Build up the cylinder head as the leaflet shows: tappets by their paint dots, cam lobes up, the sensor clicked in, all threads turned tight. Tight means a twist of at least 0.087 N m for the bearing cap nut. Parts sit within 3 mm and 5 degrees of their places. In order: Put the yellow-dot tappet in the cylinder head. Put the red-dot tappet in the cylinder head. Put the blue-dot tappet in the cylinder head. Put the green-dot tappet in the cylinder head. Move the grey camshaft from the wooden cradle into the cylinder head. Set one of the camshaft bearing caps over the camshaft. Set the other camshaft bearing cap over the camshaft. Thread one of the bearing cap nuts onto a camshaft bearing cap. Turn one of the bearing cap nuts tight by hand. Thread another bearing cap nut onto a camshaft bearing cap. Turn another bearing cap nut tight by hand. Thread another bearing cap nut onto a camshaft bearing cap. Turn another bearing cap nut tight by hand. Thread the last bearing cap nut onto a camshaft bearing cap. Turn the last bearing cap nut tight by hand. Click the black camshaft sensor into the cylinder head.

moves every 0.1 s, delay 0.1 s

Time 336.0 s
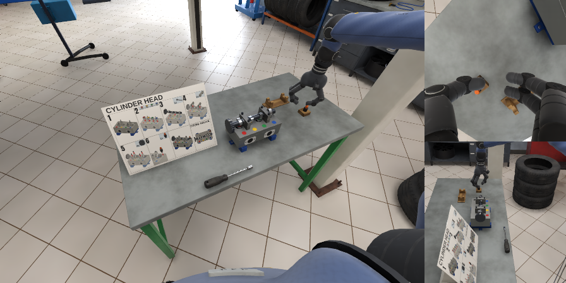C549 R618654450493600501405493532036t500470658i515529660m485529660e651535347 E488549

R525518518
R513513508
R504506502
hold
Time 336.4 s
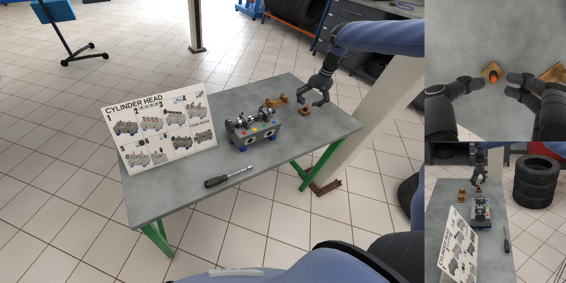C549 R630662458492600502406492533036t500470658i515529660m485529660e647540352 E488549

hold
hold
hold
R498504499
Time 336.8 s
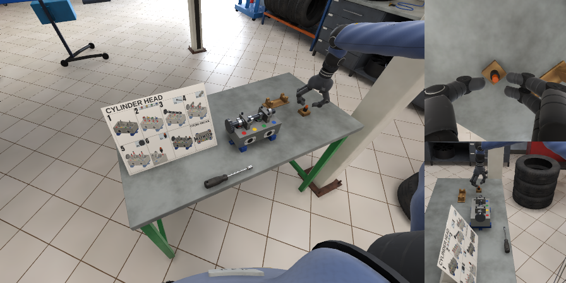C549 R630663459493600503406492533036t500470658i515529660m485529660e647540352 E488549

R498509499t500507500i500496500m500495500
R499513499t500508500i500495500
R499514498i500495500m500495500
R499512498t500503500i500495500m500495500
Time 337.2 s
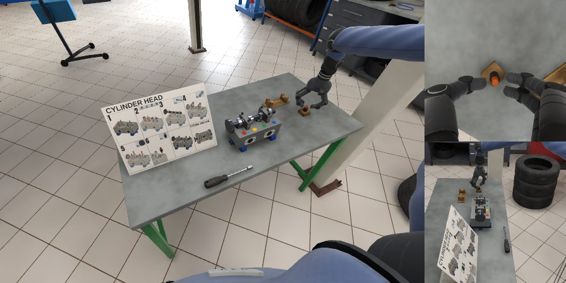C549 R630667459493600502406492533029t500475659i515526660m485526660e646543353 E488549

R499509498i500495500m500495500
Rt500501500i500495500m500495500
Rt500502500i500495500m500495500
Rt500503500i500495500m500495500
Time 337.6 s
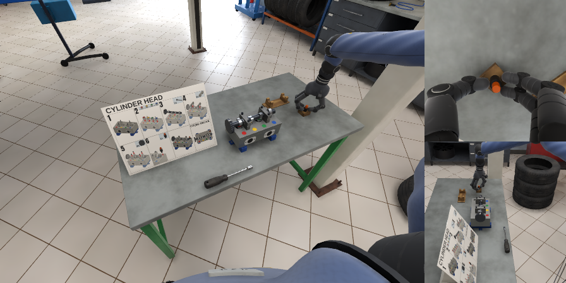C549 R630672459493600503406492533020t500478659i515520660m485520660e646545353 E488549

Rt500504500i500495500m500495500
Rt500504500i500495500m500495500
Rt500499500i500499500m500494500
Rt500504497i500497498m500496498
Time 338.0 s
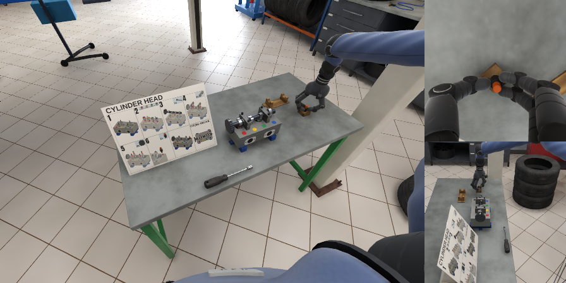C549 R630672459493600503406492533012t500481659i515516660m485515661e646545353 E488549

Rt500509494i500493496m500494495
Rt500510494i500493496m500494495
R498490498t500508496i500494497
R494481497t500509496i500492497m500493497
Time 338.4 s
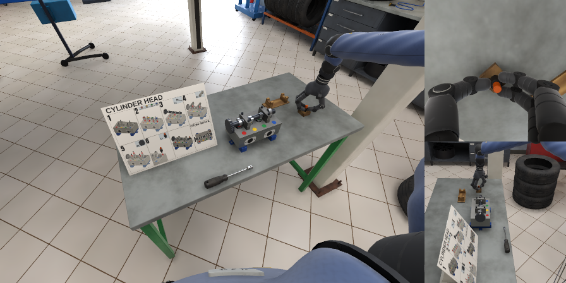C549 R630672459493600503406492533010t500481658i515515660m485514660e646545353 E488549

R481471492
R465464487t500510495i500491496m500492496
R453461483t500511494i500490495m500491495
R446462481t500512494m500490495
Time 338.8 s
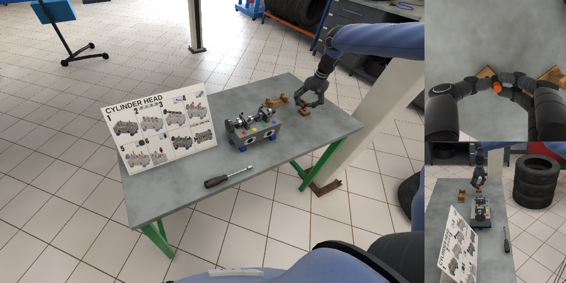C549 R622661456493600503406492533010t500482658i515514660m485514660e649540350 E488549

R443464480i500489494
R442464479e493485504
R441467479e490484506
R439470478499500501500e489489508
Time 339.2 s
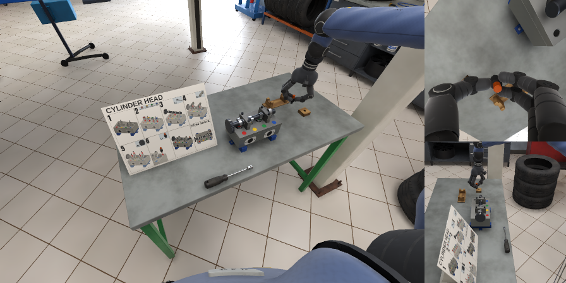C549 R600646448493600504406492533010t500482658i515514660m485514660e650533348 E488549

R438479478e486493511
R441490478e484496513
R454505483
R470516488
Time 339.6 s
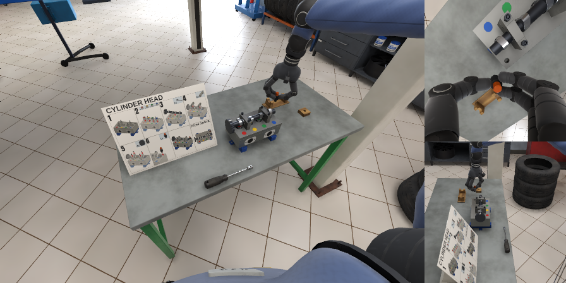C549 R574637439493600504406492533010t500482658i515514660m485514660e645528352 E488549

R484519493
R494515497
R499508498
hold
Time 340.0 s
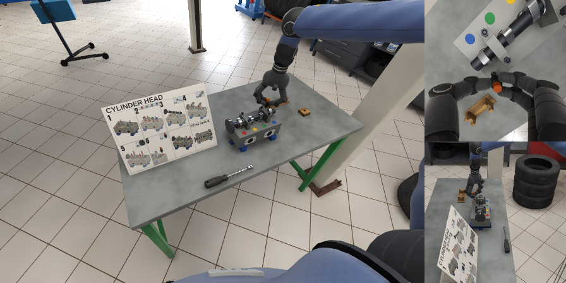C549 R566645436493600503406493533010t500482658i515514660m485514660e642532354 E488549

hold
hold
hold
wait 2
R500499498501500501500
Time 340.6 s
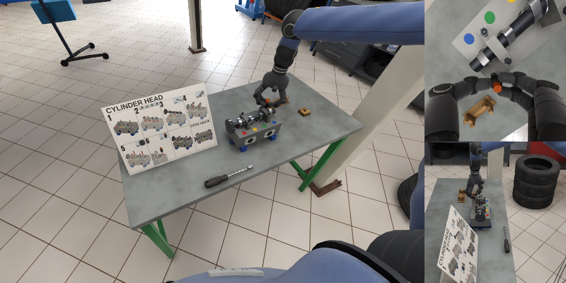C549 R566645436493600503406492533010t500482658i515514660m485514660e643532354 E488549

R500500498502500502500
R500501497502500502500
R500501498501500502500
R500502499
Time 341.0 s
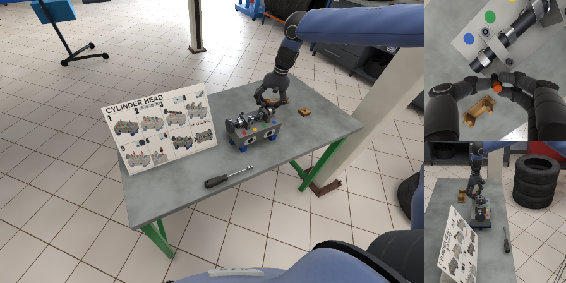C549 R567646435491599504406490533010t500482658i515514660m485514660e645533353 E488549

R499503499
R499503498
R500503498
R500504499
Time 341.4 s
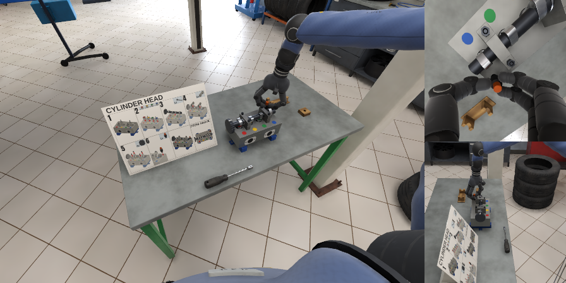C549 R567648435489599505406488533010t500482658i515514660m485514660e645534352 E488549

R499505499
R499504499
R499503499
R499502499
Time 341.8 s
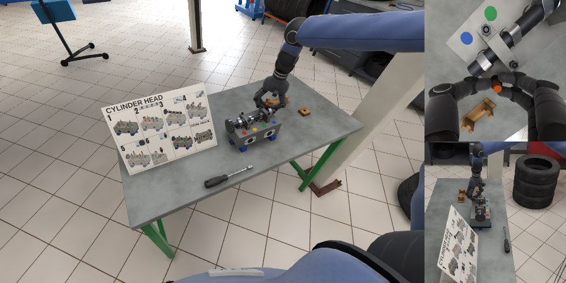C549 R567650435489599505406488533010t500482658i515514660m485514660e645536353 E488549

hold
hold
R499503499e499500501
R499505499
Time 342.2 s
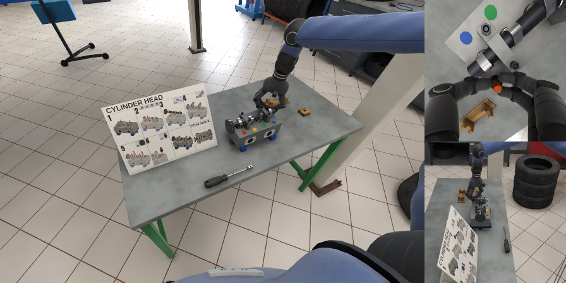C549 R567651436489599505406488533010t500482658i515514660m485514660e645536353 E488549

R499507499
R499508499
R500509499
R499509499
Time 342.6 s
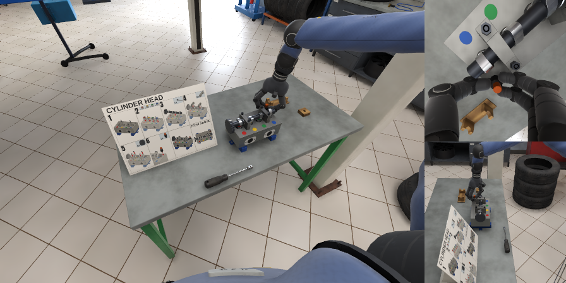C549 R567652436489599505406488533010t500482658i515514659m485513660e645536354 E488549

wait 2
R499506499
R499504499
R499502499
R499500498
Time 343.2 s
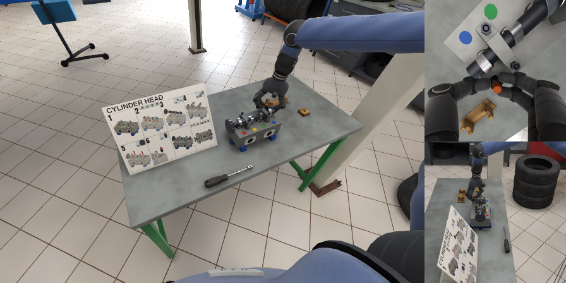C549 R567652436489599505406488533010t500481657i515514659m485513659e645536354 E488549

R499499499
R499498499
hold
hold
hold
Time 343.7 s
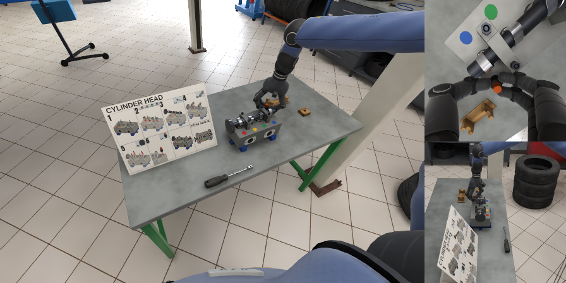C549 R567651435489599505406488533010t500482658i515514660m485513660e645536353 E488549

hold
hold
R499498499
R499497499
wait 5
R499493499
R499489499
R499486499t500512492m500489493
R499483499
